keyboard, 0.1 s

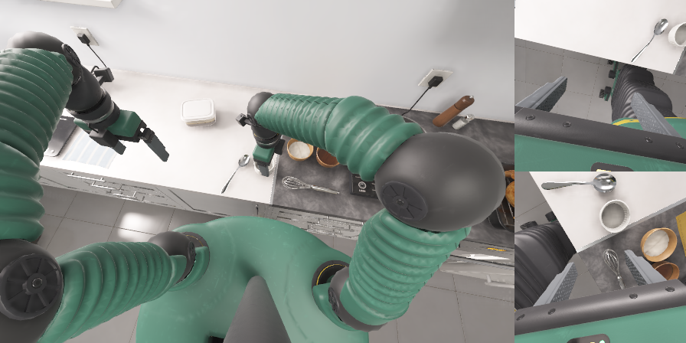R 43 601 301, 11 99 4, 37 -7 93, 82. L -298 462 257, 0 100 0, 98 0 -18, 110. Base. Camera 1741, 0 92 40, 100 0 0

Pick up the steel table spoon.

R> a6 f7 w2 q4 x3
